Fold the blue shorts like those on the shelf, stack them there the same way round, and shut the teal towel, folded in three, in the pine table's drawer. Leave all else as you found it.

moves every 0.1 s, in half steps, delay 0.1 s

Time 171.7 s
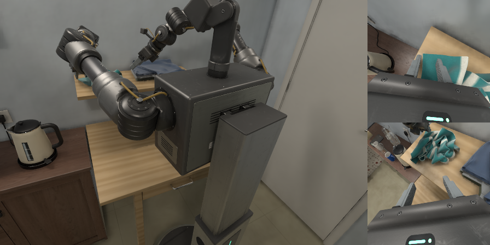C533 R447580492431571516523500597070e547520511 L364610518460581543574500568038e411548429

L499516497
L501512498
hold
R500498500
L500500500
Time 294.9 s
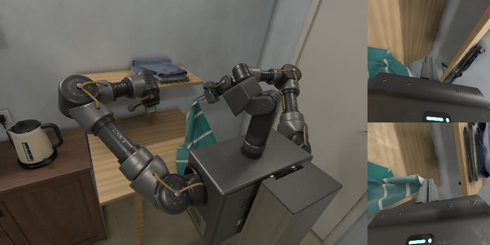C533 R528625502436562544469426560003e633578482 L467625470489566575469426560000e431570377

hold
hold
hold
hold
hold
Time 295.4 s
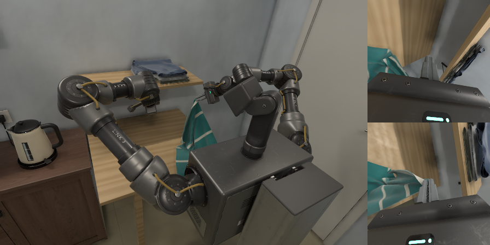C533 R528625502436562544469426560003e633578482 L467625470489565575469426560000e431570377

hold
hold
hold
hold
hold
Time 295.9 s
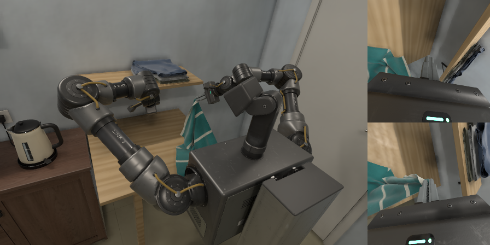C533 R528625502436562544469426560003e633578482 L467625470489565575469426560000e431570377

hold
hold
hold
hold
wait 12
L502506501499502497540
